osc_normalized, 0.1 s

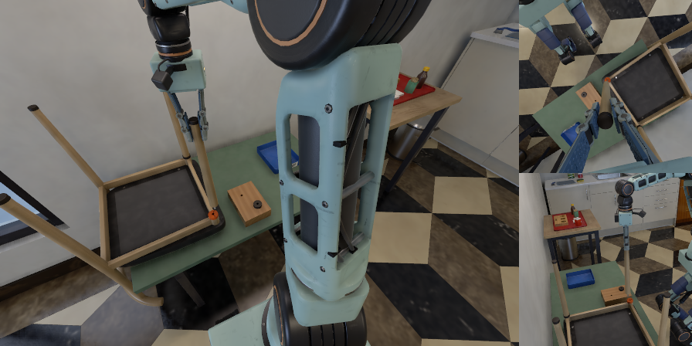R 479 63 465, -1 0 -100, 25 97 -1, 23. Base. Camera -7 103 795, 63 -28 -72, -41 -91 0

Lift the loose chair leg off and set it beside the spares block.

[0.079, -0.120, -0.023, -0.005, -0.009, -0.110, 0.80, 0.000, 0.000, 0.000]
